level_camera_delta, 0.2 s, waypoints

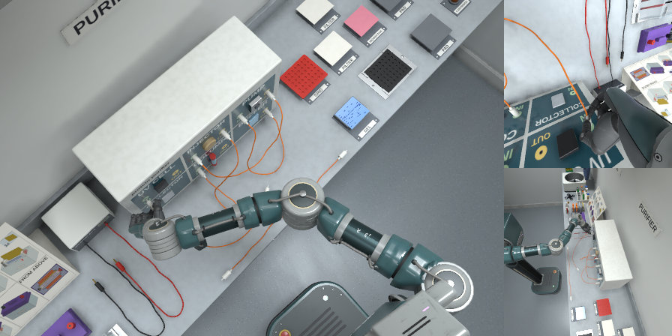R -252 1287 267, -14 49 86, -46 74 -49, 3, tips 17 33 107, 18 57 109, 6 46 62, -10 43 55, -22 43 50. Base. Camera 1483, 1 96 28, 100 -1 0

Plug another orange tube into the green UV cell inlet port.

R498500502500500500497t501512494i503486491m500500500r500500500l500500500 B500500500
